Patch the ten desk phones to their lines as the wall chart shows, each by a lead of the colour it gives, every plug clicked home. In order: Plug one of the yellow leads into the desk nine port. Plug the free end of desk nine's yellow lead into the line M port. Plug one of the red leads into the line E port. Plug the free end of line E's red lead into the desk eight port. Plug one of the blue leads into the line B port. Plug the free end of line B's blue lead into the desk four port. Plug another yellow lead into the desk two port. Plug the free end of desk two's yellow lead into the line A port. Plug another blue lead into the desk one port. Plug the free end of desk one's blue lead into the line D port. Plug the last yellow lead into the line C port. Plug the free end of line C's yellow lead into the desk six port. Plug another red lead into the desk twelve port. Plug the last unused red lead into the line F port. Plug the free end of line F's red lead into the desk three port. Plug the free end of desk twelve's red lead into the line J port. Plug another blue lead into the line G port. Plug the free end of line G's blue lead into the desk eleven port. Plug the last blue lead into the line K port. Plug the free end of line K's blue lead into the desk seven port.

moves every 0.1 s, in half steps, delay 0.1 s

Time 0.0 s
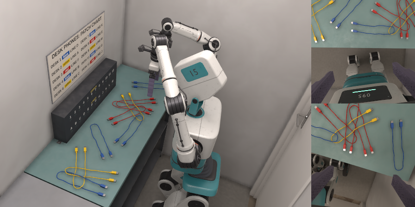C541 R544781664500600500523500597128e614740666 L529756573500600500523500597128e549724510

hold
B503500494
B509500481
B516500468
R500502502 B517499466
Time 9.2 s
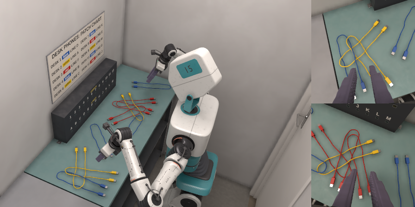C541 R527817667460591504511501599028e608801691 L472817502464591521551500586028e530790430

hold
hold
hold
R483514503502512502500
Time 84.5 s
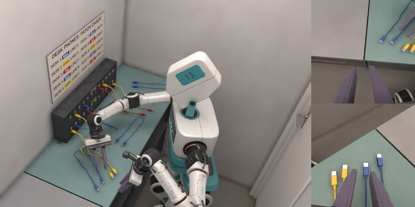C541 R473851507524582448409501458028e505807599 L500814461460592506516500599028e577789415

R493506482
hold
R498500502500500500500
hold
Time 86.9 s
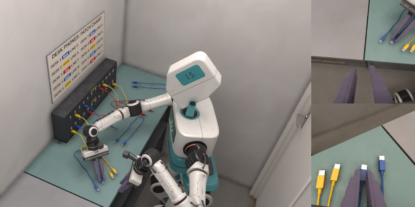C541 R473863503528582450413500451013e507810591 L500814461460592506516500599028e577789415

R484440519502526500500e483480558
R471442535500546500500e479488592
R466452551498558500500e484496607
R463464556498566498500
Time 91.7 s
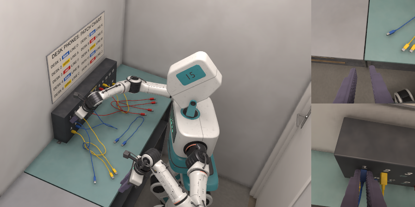C541 R424828574450584522538498593013e503789617 L500814461460591506516500599028e577789415

hold
hold
R489502504501500506510
R500502502501500506515
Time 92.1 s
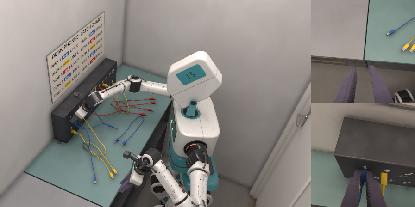C541 R424828574450584522538498593013e503788617 L500814461460591506516500599028e577789415

R502500500
hold
hold
R502498498
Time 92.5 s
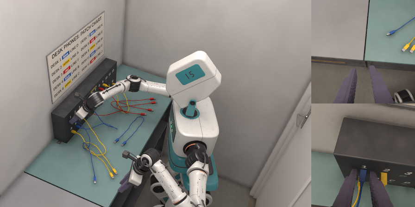C541 R424828575448583522538499593028e503788618 L500814462460592506516500599028e577789415

R511480494
R521460486500494500500
R533458463500476500500
R539470444500458500500
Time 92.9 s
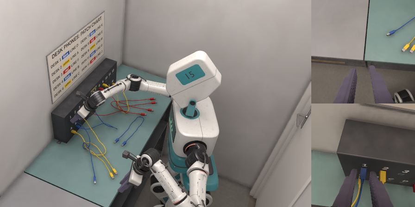C541 R427824573447582521536499593028e504786619 L500814461460592506516500599028e577789415

R537496430500442500500
R535522421498432500500e504518535
R533538419498428500500
R536542417500428500500
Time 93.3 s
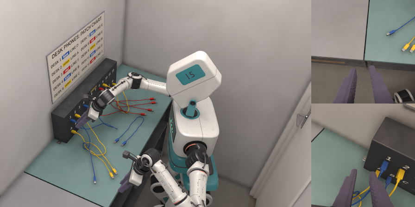C541 R435823558443582498495499600028e504788625 L500814461460592506516500599028e577789415

R538544416500428500500
R540544418498428500500
R541544420498426500500
R541544422500426500500
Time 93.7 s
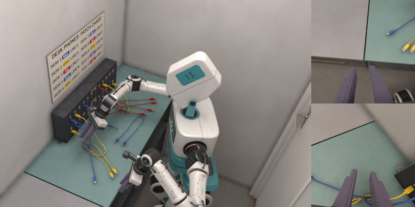C541 R443832540453582468444499583028e504796628 L500814461460591506516500599028e577789415

R543542423500426500500
R545542423498428500500
R544544425498428500500
R544544427500428500500e500518433
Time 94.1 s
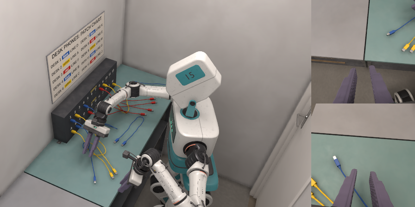C541 R454843521481582446406500534028e504806618 L500814462460592506516500599028e577789415

R540538436500436500500
R534530449500448502500
R525522466500462502500
R516514479500474502500
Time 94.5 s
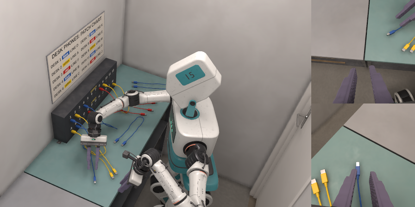C541 R462851508506582443401500489028e504807603 L500814461460592506516500599028e577789415

R506508489
R501502496500496500500
R500500500500500500500
hold
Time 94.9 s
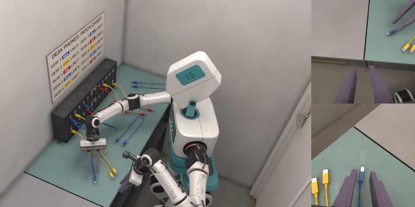C541 R464852505511582444402500480028e505807600 L500814462460592506516500599028e577789415

hold
hold
hold
R501518496
R504536491
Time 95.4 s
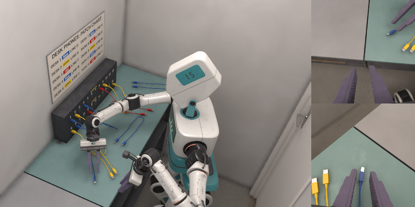C541 R464852505511582444402500481028e505808600 L500814461460592506516500599028e577789415

R504544491
R501540494
R500530498
R500522500
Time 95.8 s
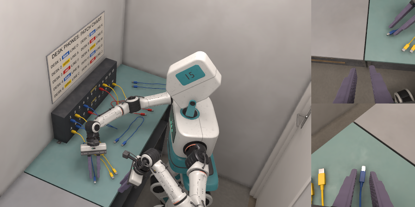C541 R464861504511582444402500481028e506812598 L500814461460592506516500599028e577789415

hold
hold
R500500500500500500472
hold
hold
